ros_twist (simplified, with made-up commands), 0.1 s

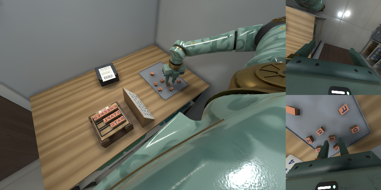R 365 -461 47, 0 0 -100, -52 -85 0, 31. L 334 461 348, 0 0 -100, 0 100 0, 110. Base. Head -40 56. Camera 129 -46 559, 43 -36 -83, -65 -76 0

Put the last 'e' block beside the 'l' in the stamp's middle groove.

right_twist: {linear: {x: 0.004, y: 0.010, z: -0.022}, angular: {x: 0.00, y: 0.00, z: 0.00}}
right_gripper: {position: 0.031}
left_twist: {linear: {x: 0.000, y: 0.000, z: 0.000}, angular: {x: 0.00, y: 0.00, z: 0.00}}
left_gripper: {position: 0.110}
cmd_vel: {linear: {x: 0.000, y: 0.000}, angular: {z: 0.00}}
head: {pan: 0.00, tilt: 0.00}
